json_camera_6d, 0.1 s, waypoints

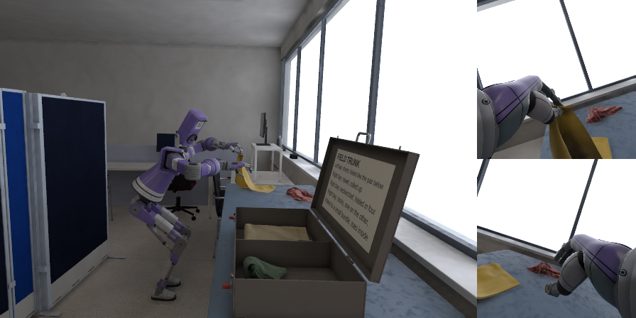R 54 99 2215, 60 68 43, 78 -61 -13, 52, tips 15 14 124, 21 80 125, 4 80 125, -13 81 122. L 11 -43 2482, 61 76 -22, -78 63 -1, 0, tips 18 -47 122, 24 -57 126, 4 -54 124, -12 -51 122. Base. Camera 543, 3 -99 -12
{"right": {"position": [0.054, 0.099, 2.215], "rotation": [-0.167, -0.413, 0.895, 0.785, -0.605, -0.133], "gripper": 0.052, "thumb": [0.015, 0.014, 0.124], "index": [0.021, 0.080, 0.125], "middle": [0.004, 0.080, 0.125], "ring": [-0.013, 0.081, 0.122]}, "left": {"position": [0.011, -0.043, 2.482], "rotation": [-0.131, -0.174, -0.976, -0.779, 0.627, -0.007], "gripper": 0.000, "thumb": [0.018, -0.047, 0.122], "index": [0.024, -0.057, 0.126], "middle": [0.004, -0.054, 0.124], "ring": [-0.012, -0.051, 0.122]}, "base": [0.000, 0.000, 0.000]}

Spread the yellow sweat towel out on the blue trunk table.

{"right": {"position": [0.060, 0.094, 2.201], "rotation": [-0.193, -0.369, 0.909, 0.805, -0.590, -0.069], "gripper": 0.046, "thumb": [0.015, 0.014, 0.124], "index": [0.021, 0.079, 0.125], "middle": [0.004, 0.078, 0.125], "ring": [-0.013, 0.080, 0.122]}, "left": {"position": [-0.007, -0.012, 2.486], "rotation": [-0.228, -0.123, -0.966, -0.811, 0.573, 0.118], "gripper": 0.000, "thumb": [0.020, -0.074, 0.106], "index": [0.020, -0.036, 0.116], "middle": [0.005, -0.046, 0.120], "ring": [-0.012, -0.051, 0.122]}, "base": [0.001, 0.000, 0.000]}
